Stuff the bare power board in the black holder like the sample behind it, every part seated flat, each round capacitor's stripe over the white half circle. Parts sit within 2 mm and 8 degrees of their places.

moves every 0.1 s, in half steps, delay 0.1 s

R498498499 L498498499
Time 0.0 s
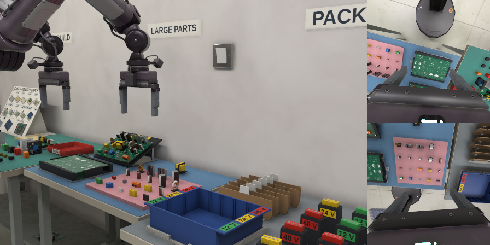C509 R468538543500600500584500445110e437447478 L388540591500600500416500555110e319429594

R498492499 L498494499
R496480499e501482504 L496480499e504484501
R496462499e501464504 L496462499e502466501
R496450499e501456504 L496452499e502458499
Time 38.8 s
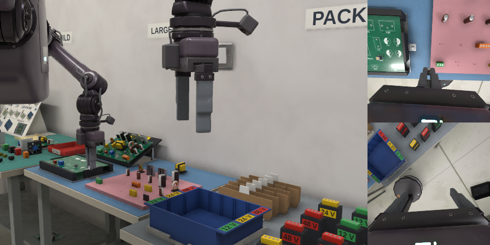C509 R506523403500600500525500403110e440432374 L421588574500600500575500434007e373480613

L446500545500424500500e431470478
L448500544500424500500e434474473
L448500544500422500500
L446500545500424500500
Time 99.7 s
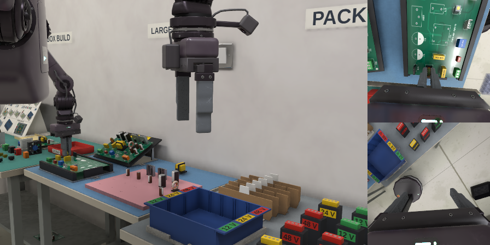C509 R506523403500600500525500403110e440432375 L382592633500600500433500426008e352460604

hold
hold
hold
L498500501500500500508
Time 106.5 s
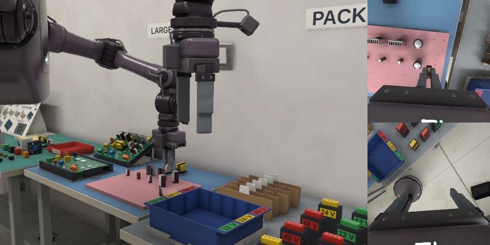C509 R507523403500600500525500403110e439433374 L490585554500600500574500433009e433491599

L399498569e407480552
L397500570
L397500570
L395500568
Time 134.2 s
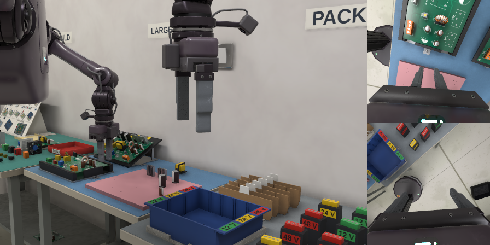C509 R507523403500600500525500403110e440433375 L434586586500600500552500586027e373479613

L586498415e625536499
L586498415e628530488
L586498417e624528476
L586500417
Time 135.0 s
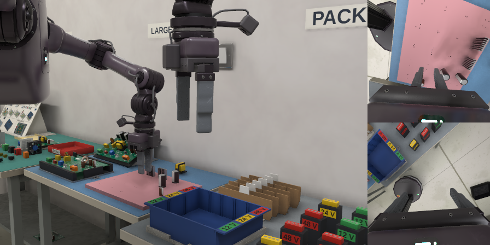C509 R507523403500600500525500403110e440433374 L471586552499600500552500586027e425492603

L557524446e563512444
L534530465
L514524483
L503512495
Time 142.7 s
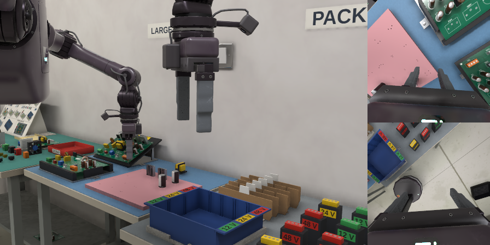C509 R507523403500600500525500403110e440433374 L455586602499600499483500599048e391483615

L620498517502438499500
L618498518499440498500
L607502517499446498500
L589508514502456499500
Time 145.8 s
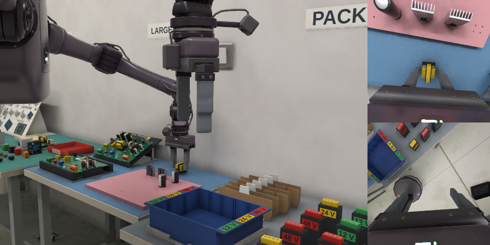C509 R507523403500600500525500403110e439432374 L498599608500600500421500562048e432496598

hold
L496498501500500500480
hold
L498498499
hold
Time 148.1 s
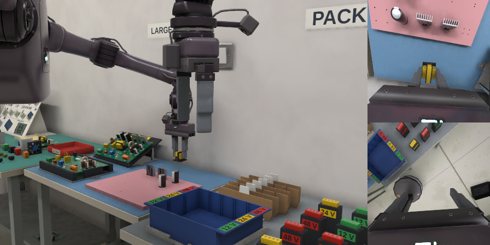C509 R507523403500600500525500403110e439432374 L497586608500600500421500562032e429490602

L426454505500534500500e433468540
L400480506500544500500e410482541
L384494509500552500500e398486536
L378498509498556501500e393486527
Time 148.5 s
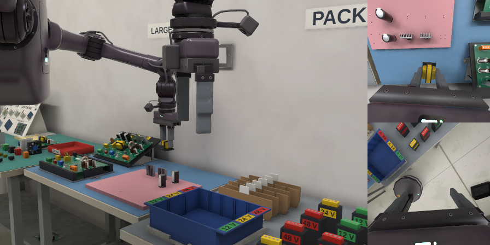C509 R506523403500600500525500403110e439433374 L482577609500600501438500579032e412484611

L375500507498556501500e393484519
L375500507501556502500
L377498507500558500500
L375498507500558500500
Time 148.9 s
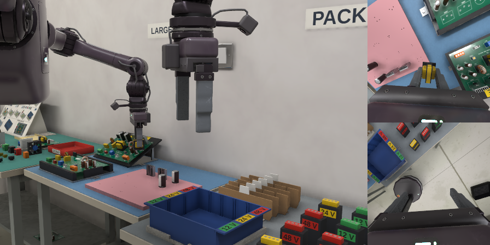C509 R506523403500600500525500403110e439433374 L455577611500600500477500597032e387480615

L375500507500558500500
L376500509500558500500
L376498509501558502500
L379500506501556502500e407474454
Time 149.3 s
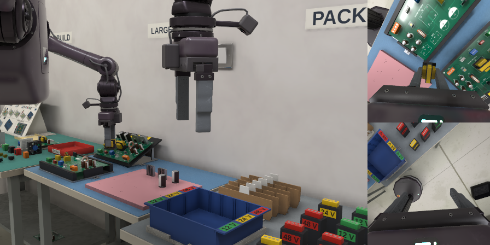C509 R506523403500600500525500403110e440433374 L428577613501600500521500598032e361476610

L385506506500554500500e416474449
L395518506500550500500e432470453
L418538505500538500500e467478474
L445556504500526500500e494494495
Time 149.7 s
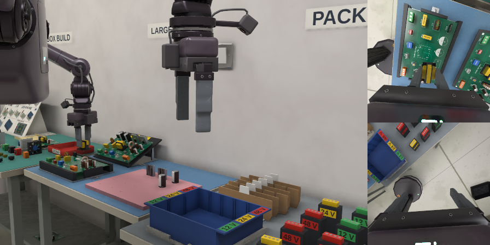C509 R506523403500600500525500403110e440432375 L403579614500600500558500581032e343469599

L472550504500514500500
L490534501
L498516499
hold
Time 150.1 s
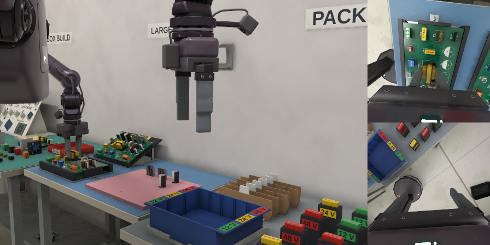C509 R507523403500600500525500403110e440432375 L395590615500600499568501574032e343469599

hold
hold
hold
hold
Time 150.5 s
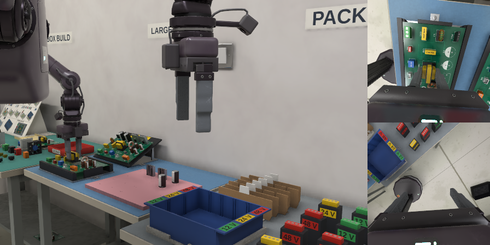C509 R506523403500600500525500403110e440432374 L395590615500600500568500574032e343469600

hold
L501498498
hold
hold
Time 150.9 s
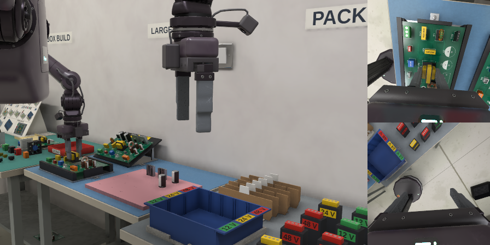C509 R506523403500600500525500403110e440432375 L395590614500600500568500574032e344469600

hold
L498504499
L498508499
L496504499
L494500502
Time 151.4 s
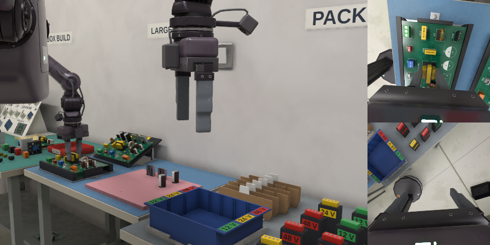C509 R506523403500600500525500403110e440432375 L395591614500600500567500574032e344469600

L496502501
L498506499
L498506499
hold
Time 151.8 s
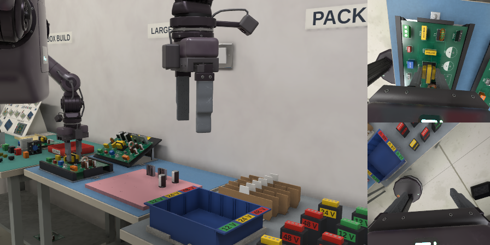C509 R506523403500600500525500403110e440432374 L395592614500600500567500574032e345469601

hold
L498502501500500500510
hold
hold
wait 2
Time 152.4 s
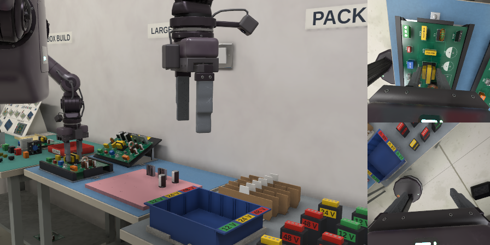C509 R506523403500600500525500403110e440432374 L395592615500600500567500574041e345469601

hold
L498490499
L498474499
L503460495
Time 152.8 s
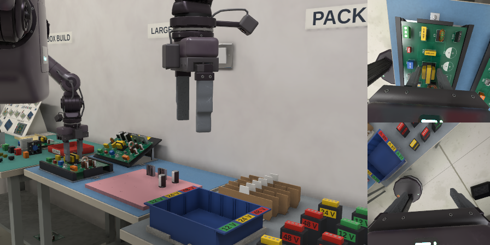C509 R506523403500600500525500403110e440432375 L395591615500600500567500574042e344469600

L508454491
L522462483500498500497
L544482471e514516513
L569496457500496500500
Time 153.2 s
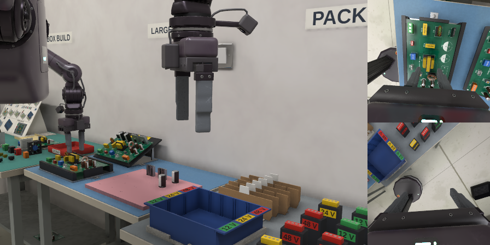C509 R506523403500600500525500403110e440432375 L399583612500600500567500574042e342467598

L590498445500494500500
L599498438500494500500
L600500435500494500500
L601500433500494500500
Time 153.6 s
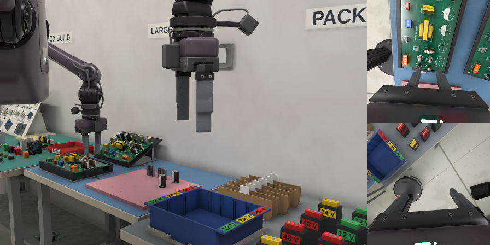C509 R507523403500600500525500403110e440433375 L416583602500600500564500577039e354473607

L599498434500492500500
L600498435500492500500
L600498435500494500500
L602498435499494498500e629518500
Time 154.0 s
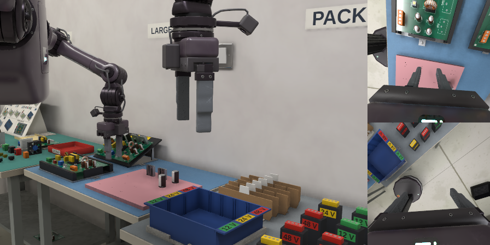C509 R507523403500600500525500403110e440433375 L442583586500600500560500580039e379480614

L600500435500492500500
L602498437500492500500
L600498435500494500500
L592504438499494498500
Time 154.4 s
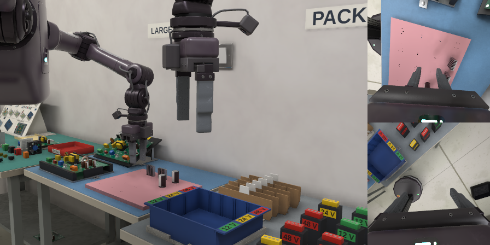C509 R507523403500600500525500403110e440433374 L465583572500600500555500583039e407484612

L584516444499496498500
L565524458500496500500
L542524473
L519516488
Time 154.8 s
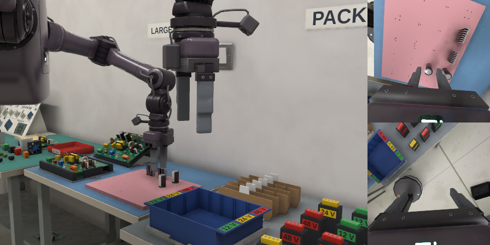C509 R507523403500600500525500403110e439433374 L483587561499600500552500585039e427489603

L503506497499500498500
L498500501
hold
hold
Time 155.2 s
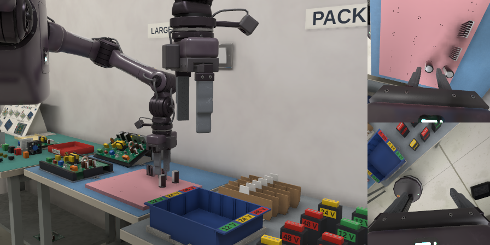C509 R506523403500600500525500403110e439433374 L484588560500600500552500586039e430490601

hold
hold
L497500503
hold
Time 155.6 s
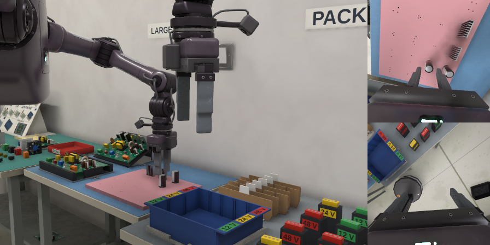C509 R507523403500600500525500403110e439433374 L484589560500600500552500586039e430490601

hold
hold
L497520503
L497538503
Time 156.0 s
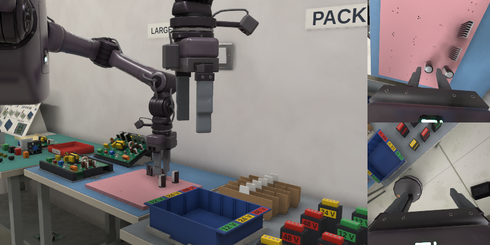C509 R507523403500600500525500403110e439433374 L484589560500600500552500586039e430490601

L498536501
L498524501500500500480
hold
L498502501
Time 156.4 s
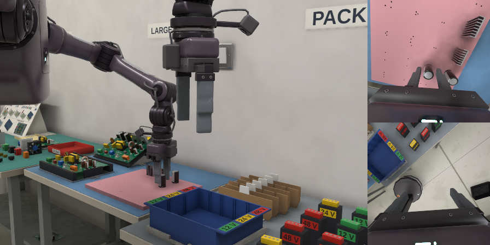C509 R507523403500600500525500403110e439433374 L484596561499600500552500586039e431494600

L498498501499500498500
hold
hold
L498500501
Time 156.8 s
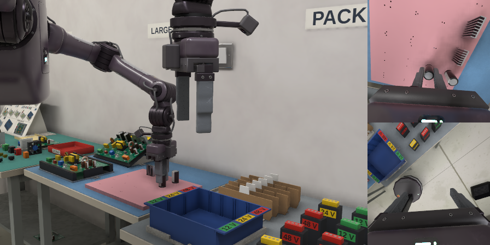C509 R507523403500600500525500403110e439433374 L484596561500600500552500586024e430494600

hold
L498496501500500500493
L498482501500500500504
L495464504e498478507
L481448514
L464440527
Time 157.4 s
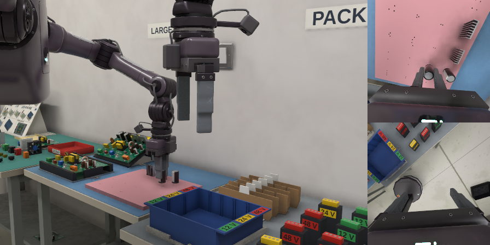C509 R507523403500600500525500403110e439433374 L483591561500600500552500585024e430492601

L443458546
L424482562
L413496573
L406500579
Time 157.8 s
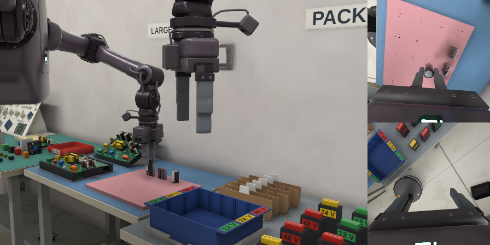C509 R507523403500600500525500403110e439433374 L470584572500600500552500586024e416486609

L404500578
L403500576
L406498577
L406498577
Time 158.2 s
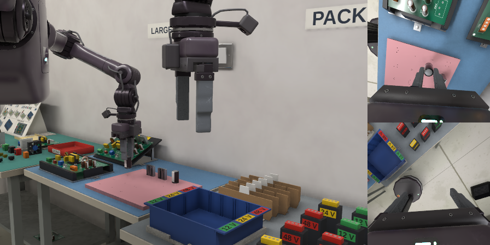C509 R506523403500600500525500403110e440433374 L449584589500600500552500586024e391482615

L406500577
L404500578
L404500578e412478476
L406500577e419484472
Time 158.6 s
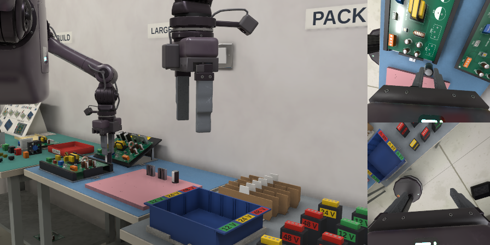C509 R506523403500600500525500403110e440433374 L428584606500600500552500586024e367477612

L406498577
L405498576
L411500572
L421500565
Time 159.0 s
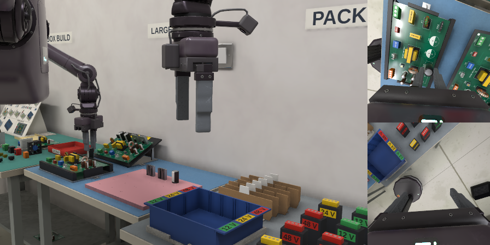C509 R506523403500600500525500403110e440432375 L407584623500600500552500586024e350472605

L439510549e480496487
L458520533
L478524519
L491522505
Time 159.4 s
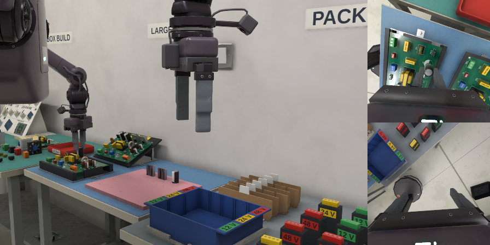C509 R506523403500600500525500403110e440432375 L395586633500600500552500586024e346471602

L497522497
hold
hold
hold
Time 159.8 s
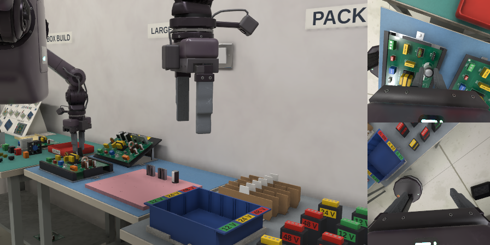C509 R506523403500600500525500403110e440432375 L394587634500600500552500586024e347471602

L504526493
L507534490
L505528494
L498520499
